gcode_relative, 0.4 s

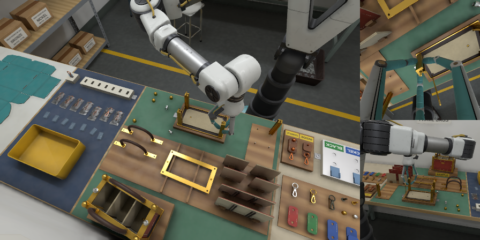R 393 -135 81, 0 0 -100, -78 -63 0, 15, tips 0 -13 198, 12 6 199, -13 7 198. Base. Camera 773 -84 740, -44 -28 -86, -49 87 -4

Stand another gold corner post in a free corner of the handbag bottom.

G91 G1 X-2.5 Y-3.4 Z-1.0 A-0.5 B0.3 C0.0 S0.0
